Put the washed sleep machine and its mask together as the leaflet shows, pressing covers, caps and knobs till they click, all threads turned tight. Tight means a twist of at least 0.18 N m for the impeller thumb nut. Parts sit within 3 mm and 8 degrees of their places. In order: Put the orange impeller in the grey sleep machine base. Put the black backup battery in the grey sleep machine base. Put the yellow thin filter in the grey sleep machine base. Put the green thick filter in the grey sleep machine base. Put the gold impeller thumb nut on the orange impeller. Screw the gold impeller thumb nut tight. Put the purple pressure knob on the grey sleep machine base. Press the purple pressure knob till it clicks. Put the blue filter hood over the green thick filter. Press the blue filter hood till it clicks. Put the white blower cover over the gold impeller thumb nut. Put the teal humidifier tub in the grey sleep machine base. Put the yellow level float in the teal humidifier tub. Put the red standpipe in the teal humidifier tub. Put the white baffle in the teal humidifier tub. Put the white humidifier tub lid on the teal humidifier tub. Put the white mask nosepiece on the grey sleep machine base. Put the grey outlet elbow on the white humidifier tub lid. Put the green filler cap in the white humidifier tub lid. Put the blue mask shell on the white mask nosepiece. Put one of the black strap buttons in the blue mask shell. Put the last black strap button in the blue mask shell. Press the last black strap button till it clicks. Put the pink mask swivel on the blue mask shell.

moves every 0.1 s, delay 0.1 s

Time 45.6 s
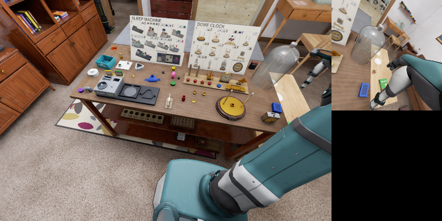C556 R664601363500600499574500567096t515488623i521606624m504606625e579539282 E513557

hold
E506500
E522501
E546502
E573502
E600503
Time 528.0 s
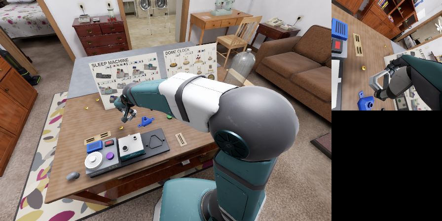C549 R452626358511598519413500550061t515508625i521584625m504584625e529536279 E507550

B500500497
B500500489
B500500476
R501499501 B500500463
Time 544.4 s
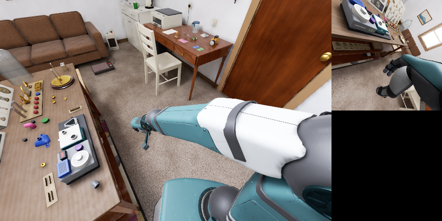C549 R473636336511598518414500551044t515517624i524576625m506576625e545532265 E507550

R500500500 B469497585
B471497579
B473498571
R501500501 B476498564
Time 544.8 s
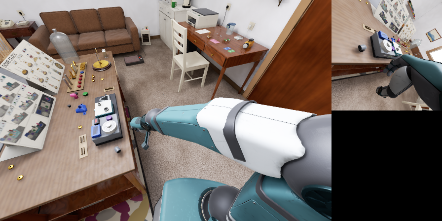C549 R473635336511598518414501551044t515517624i524576625m506576625e544532265 E507550

B480498554
B485498540
R501500501 B491499522
R501500501500500500500
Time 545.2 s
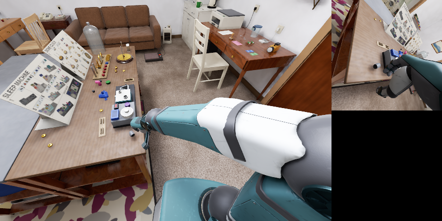C549 R473635336511598518414501551044t515517624i524576625m506576625e544532264 E507550

hold
hold
hold
R500500500
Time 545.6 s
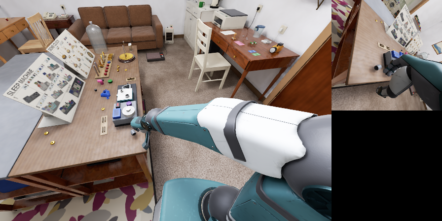C549 R473635336511598518414501551044t515517624i524576625m506576625e544532263 E507550

hold
hold
hold
R500502501500497497500 B500500500
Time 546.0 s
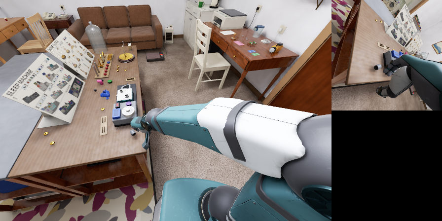C549 R473636336511598518414501551044t515517624i524576625m506576625e544532263 E507550

R499504502500493493500
R498507503500486488500
R498509503500481484500
R498509505500476481500
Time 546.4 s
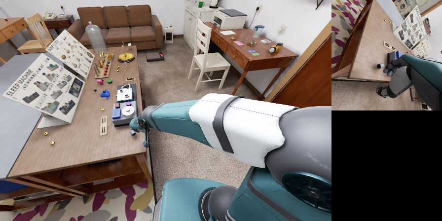C549 R473638337522595521408513537044t515517624i524576625m506576625e541532266 E507550

R498508505499473480500
R497507505498472480500
R496505506496471481500
R496503506495471482500
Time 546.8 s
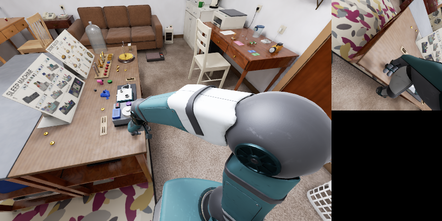C549 R473641340538587531409540499044t515517624i524576625m506576625e533534274 E507550

R495502505494470484500
R495501505494470485500
R494500506492469486500
R493501506491469487500
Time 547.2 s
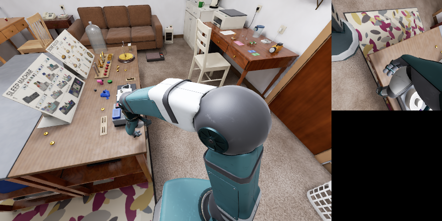C549 R471641342542581542431558457044t515517624i524576625m506576625e524538282 E507550

R492502506490469488500
R491503505489469489500
R490504505487470490500
R489505504486470491500
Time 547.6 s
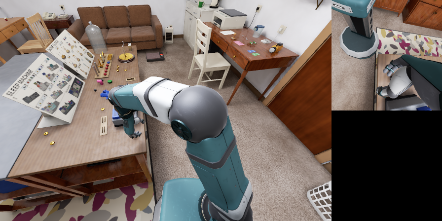C549 R467642345534581547470557424044t515517624i524576625m506576625e515544289 E507550

R488504504485470493500
R487503503484470494500
R486503502482471495500
R485502501481472496500
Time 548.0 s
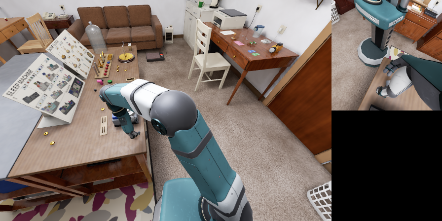C549 R462644347523589540514538408044t515517624i524576625m506576625e505553297 E507550

R485501500480473497500
R485499500481475498500
R486499500482478499500
R490499499486484499500
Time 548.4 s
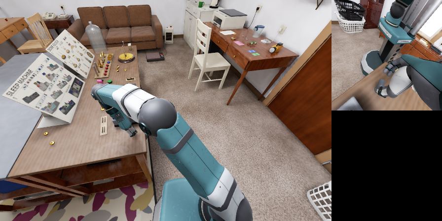C549 R455644346514597520551510414044t515517624i524576625m506576625e496564303 E507550

R493500499491491499500
R496500499496496500500
hold
hold
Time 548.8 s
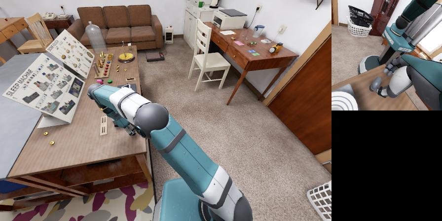C549 R453644346513599510561500421044t515517624i524576625m506576625e492572305 E507550

R500500500500500500500
hold
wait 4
R502502500500501500500
R503506501
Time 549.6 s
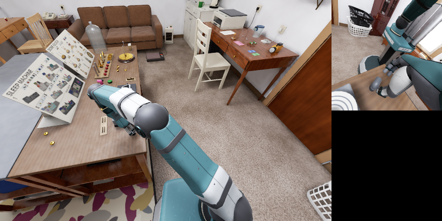C549 R453644346513599510561500421044t515517624i524576625m506576625e492572305 E507550

R503511501501502499500
R503514501501502499500
R503515500
R502515500500501500500
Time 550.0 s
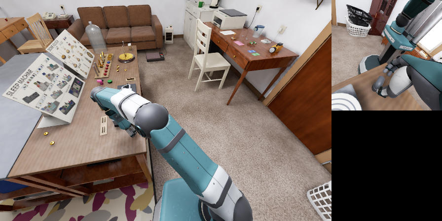C549 R454649346515598511559500420044t515517624i524576625m506576625e492572306 E507550

R501514501
R500511500
R500507500
R500504500
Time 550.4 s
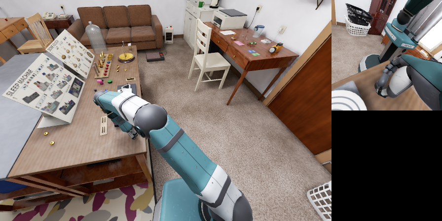C549 R454655346515598511559500419044t515517624i524576625m506576625e491574307 E507550

R500502500
hold
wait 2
Rt500505500i500495500m500496500
hold
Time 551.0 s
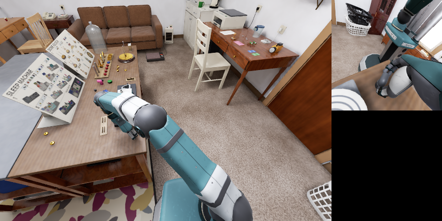C549 R454655346515598511559500419044t515517624i524576625m506576625e491575307 E507550

Ri500495500m500496500
Rt500504500i500495500m500496500
Ri500495500m500496500
Rt500499500i500499500m500496500
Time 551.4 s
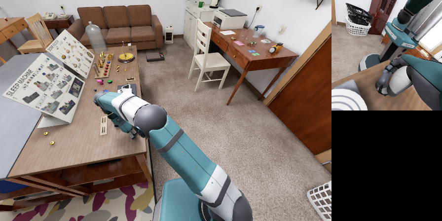C549 R454655346515598511559500419034t515522624i524570626m506572625e491575307 E507550

Rm500496500
Rt500504499i500497499m501500500
Rt501510498i499495499m500499499
Rt501513498i499494499m500498499
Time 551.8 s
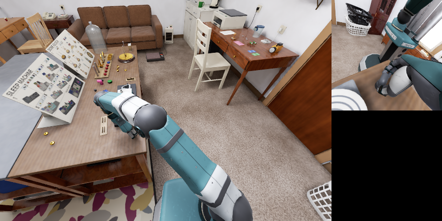C549 R454655346515598511559500419033t515520624i524569626m506568625e491575307 E507550

Rm499496499
Ri499494499m500496499
Rt501510498i499493498
hold
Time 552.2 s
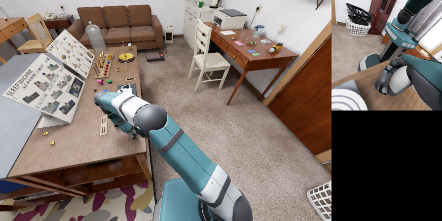C549 R454655346515598511559500419031t515523624i524569626m506569625e491575307 E507550

hold
R501498500
R501495500501501500500
R502490500502503500500
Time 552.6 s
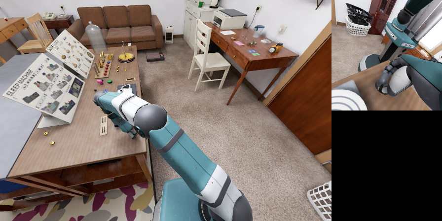C549 R454655346515598511559500419030t515523624i524568625m507569625e491574307 E507550

R504487501505506499500
R508489501509512499500
R511492501514517499500
R514495501517522499500
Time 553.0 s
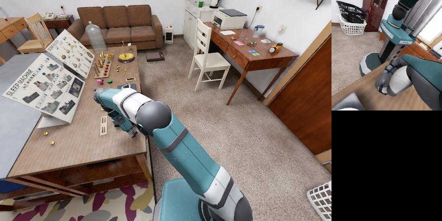C549 R457650347518596519548509413030t515523624i524568625m507569625e494570306 E507550

R515498501518526500500
R515499501518528500500
R515498500518529501500
R515498499517529502500
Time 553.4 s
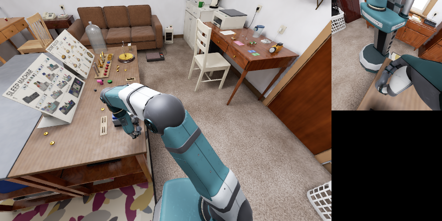C549 R463649347530589536512534407030t515523624i524568625m507569625e501560302 E507550

R514498499516529502500
R513497499515530503500
R512496498514530504500
R512496497513531505500
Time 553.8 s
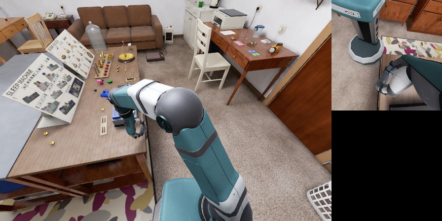C549 R469648347543581539470554421030t515523624i524568625m507569625e508551297 E507550

R511496497512531506500
R509496497511531506500
R508495496510531507500
R507494496509531508500
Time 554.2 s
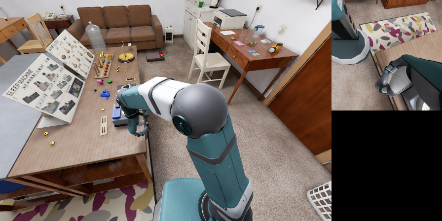C549 R474646345553579530435561454030t515523624i524568625m507569625e516544291 E507550

R506494496509531509500
R505493496508532511500
R504492496507531511500
R503491497506531512500
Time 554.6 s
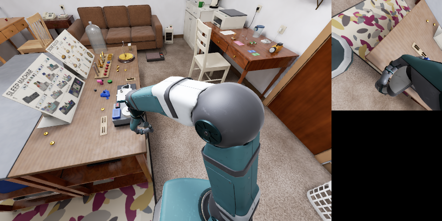C549 R476644343553583517416554492030t515523624i524568625m507569625e524539285 E507550

R502490497505531513500
R502488497504530514500
R502487498503529515500
R501486499503529516500t500510498i500494499
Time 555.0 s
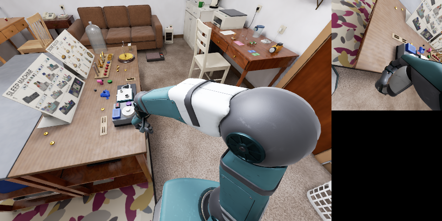C549 R477639341537593500415534541030t515523624i524568625m507569625e532535277 E507550

R501485499502529517500
R502483500501528518500
R502482500500527519500
R501482500500525518500
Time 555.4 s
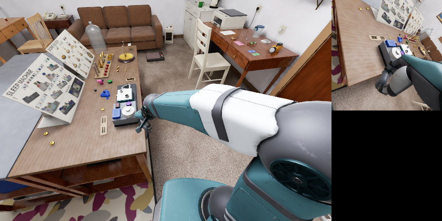C549 R476633341510599492434512574030t514523624i524568625m507569625e540532268 E507550

R502483501500521517500
R502486501499516513500
R501491500499510508500
R500496500500504504500t502510498m499496498
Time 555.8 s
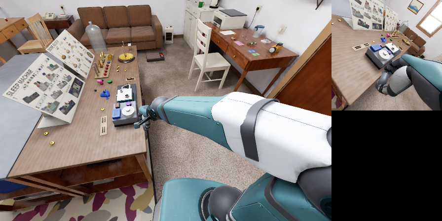C549 R476626341485599492457501590030t514523624i524568625m507569625e547531261 E507550

R500499500500501501500
hold
hold
hold
hold
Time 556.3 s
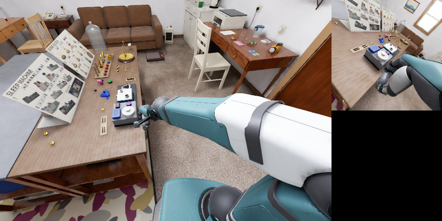C549 R476626341483598492459500591030t515523624i524568625m506569624e548531259 E507550

B501500498
B503500490
B506500478
R501500501 B509500466
R501500501 B512500456
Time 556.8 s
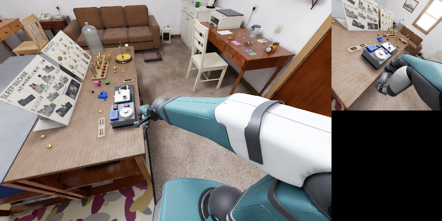C549 R476625341483598492459500591030t515523624i524568625m506569624e548531260 E507550

R501500501 B515499446
B517499438
B518499432
B520499427
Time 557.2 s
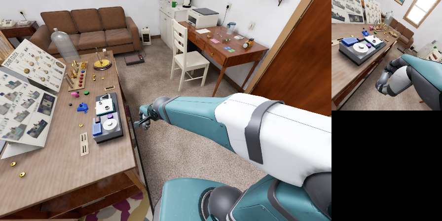C549 R476626341483598492459500591030t515523624i524568625m506569624e548531259 E507550

B521499423
R501500501 B522499420
B522499420
B522499421
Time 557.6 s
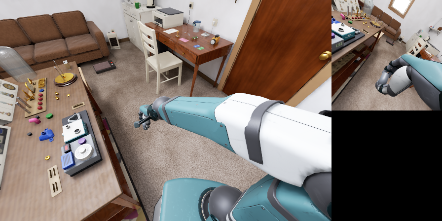C549 R476626341483598492459500591030t515523624i524568625m506569624e548531259 E507550

B521499425
B519499429
B517499436
B515499445
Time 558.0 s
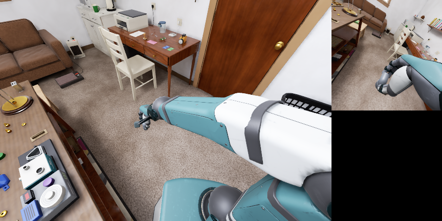C549 R476626341483598492459500591030t515523624i524568625m506569624e548531259 E507550

B513499455
B510500465
R500500499 B506500476
B503500488
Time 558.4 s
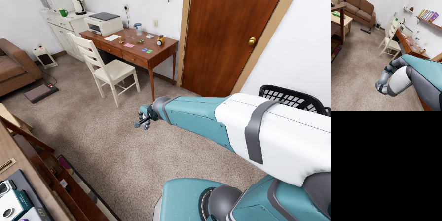C549 R476626341483598492459500591030t515523624i524568625m506569624e548531259 E507550

R499499499 B502500499
B505500507
B509500512
B513500517
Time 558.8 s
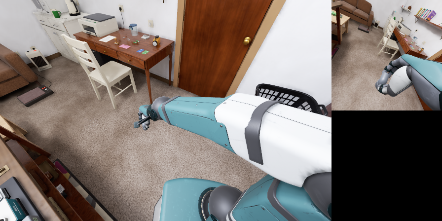C549 R476625341483598492459500591030t515523624i524568625m506569624e548531260 E507550

B517500522
B522500527
B526501532
B530501538
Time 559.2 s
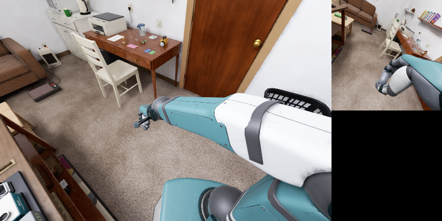C549 R476625341483598492459500591030t515523624i524568625m506569624e548531260 E507550

B534501541
B538501546
R500501500 B542502552
R499500499 B545502557
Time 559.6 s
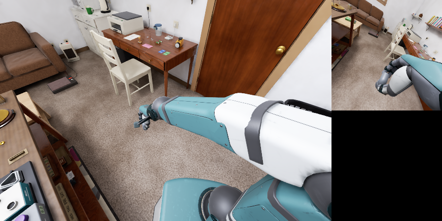C549 R476625341483598492459500591030t515523624i524568625m506569624e548531259 E507550

R499500500 B549503559
Rm500497500 B552503563
B554503567
B557504570
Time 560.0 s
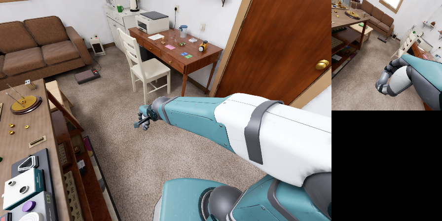C549 R475625341483598492459500591030t515523624i524568625m506569625e548531260 E507550

B560504574
B562504575
B563505578
R499500499 B565505581
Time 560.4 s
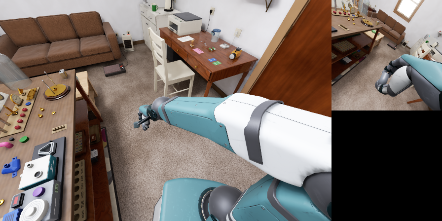C549 R475626340483598492459500591030t515523624i524568625m506569625e547531259 E507550

B567505581
B568505582
B569506585
B570506586
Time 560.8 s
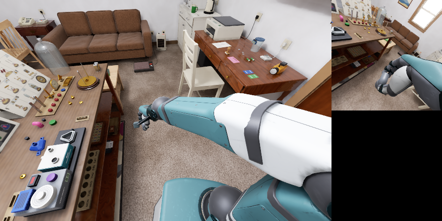C549 R475626340483598492459500591030t515523624i524568625m506569625e547531259 E507550

B570506585
B570506584
B570506584
B569506584
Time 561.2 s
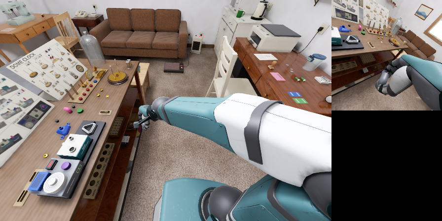C549 R475626340483598492459500591030t515523624i524568625m506569625e547531260 E507550

B568506583
B567506581
B566506579
B564506578
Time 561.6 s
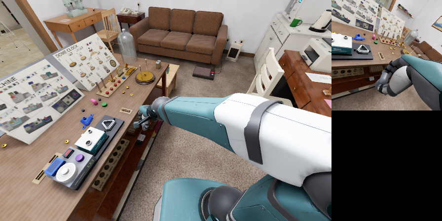C549 R475626340483598492459500591030t515523624i524568625m506569625e547531260 E507550

B562505575
B560505571
B558505569
B555504565
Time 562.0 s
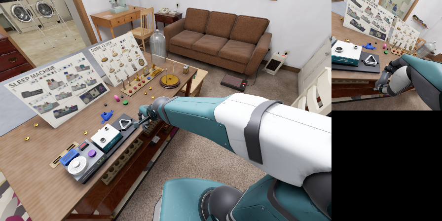C549 R475626340483598492459500591030t515523624i524568625m506569625e547531259 E507550

B552504560
B549504557
B546503553
R500500500 B543503547
